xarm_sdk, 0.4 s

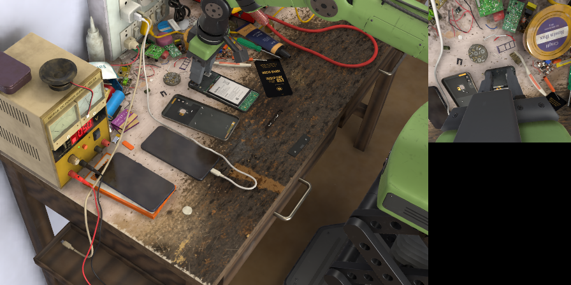R 604 39 787, 17 1 -99, 4 -100 0, 32. Camera 51 882 1759, 33 -54 -77, -83 -56 4
arm.set_servo_cartesian([603.6, 39.1, 786.6, -179.9, -9.7, 2.4])
arm.set_gripper_position(290)

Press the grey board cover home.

arm.set_gripper_position(161)
